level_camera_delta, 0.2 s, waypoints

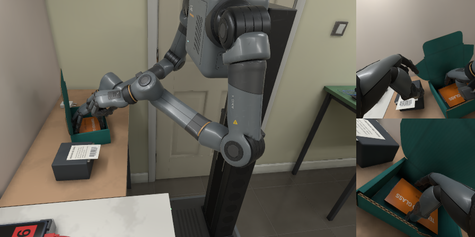R -348 595 837, -4 100 -1, -92 -4 -39, 91, tips 16 -6 124, 29 102 125, 6 102 124, -17 101 121. L -255 435 707, -47 85 24, 85 37 38, 26, tips 17 -17 123, 26 -75 125, 6 -44 75, -13 -40 67. Base. Camera 626, 3 53 85, 100 -6 0

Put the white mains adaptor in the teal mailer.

R500440500500500500502t501497500i500500500m500499500r500501500 L500500500500500500501t500501500i501500500m500500499r500500500 B500500500
